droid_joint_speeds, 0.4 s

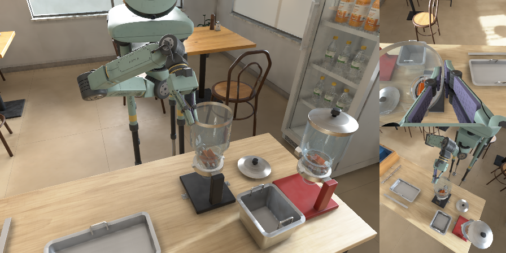R joints 58 106 -51 114 84 -89 -128, 743 40 1112, 72 10 -68, 15 -99 1, 5. Torso joints 568. Camera 1397 -135 1554, -80 20 -57, 24 97 1

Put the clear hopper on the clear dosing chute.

[0.01, -0.03, -0.02, 0.05, -0.03, 0.01, 0.03, 1.00, 0.000]
